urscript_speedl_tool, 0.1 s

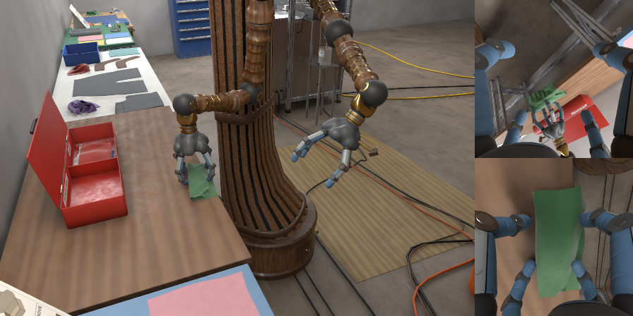R -183 728 1133, 4 100 1, 83 -3 -56, 102, tips 0 -60 179, 65 1 181, 0 61 179, -60 0 179. L 232 608 959, -57 81 -15, 28 2 -96, 160, tips 0 89 179, 90 0 179, 0 -90 179, -90 0 179. Base. Camera 1599, -2 51 86, 100 3 0

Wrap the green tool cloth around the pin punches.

speedl(in_tool([0.014, -0.004, -0.002, 0.01, -0.02, -0.22]), a=5) # right
rq_move(122) # right
set_thumb([0.000, 0.000, 0.000]) # right
set_index([-0.018, -0.010, -0.009]) # right
set_middle([0.000, 0.000, 0.000]) # right
set_ring([0.000, 0.000, 0.000]) # right
speedl(in_tool([0.000, -0.005, -0.005, 0.00, 0.00, 0.00]), a=5) # left
rq_move(47) # left
set_thumb([0.000, 0.000, 0.000]) # left
set_index([0.000, 0.000, 0.000]) # left
set_middle([0.000, 0.000, 0.000]) # left
set_ring([0.000, 0.000, 0.000]) # left
set_base([0.000, 0.000, 0.00])
